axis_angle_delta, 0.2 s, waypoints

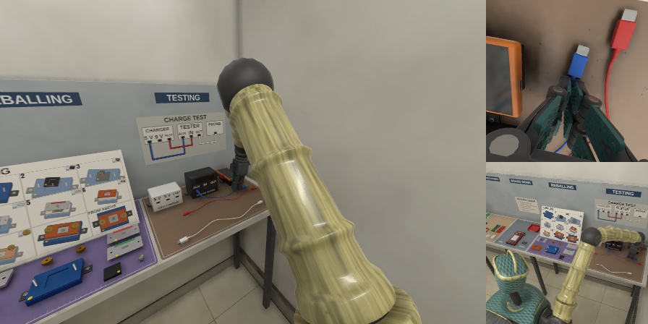R 820 -493 22, 9 12 -99, -99 11 -7, 4. Base. Camera 127 -53 474, 77 -53 -36, -57 -82 0

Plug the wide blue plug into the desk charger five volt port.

position: 0.0 0.0 0.0; gripper: 0.0
base: 0.0 0.0 0.0
